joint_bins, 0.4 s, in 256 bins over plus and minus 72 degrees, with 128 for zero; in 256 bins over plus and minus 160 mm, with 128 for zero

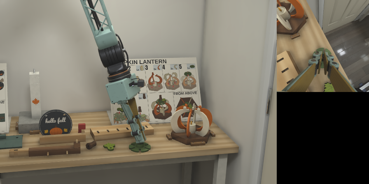R joints -17 52 107 -65 18 113, 845 155 48, 29 -20 -93, -56 -83 1, 7. Torso joints 191. Camera 496 -1326 728, 21 93 -31, 98 -22 2

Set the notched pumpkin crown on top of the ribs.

129 122 125 151 130 98 0 128
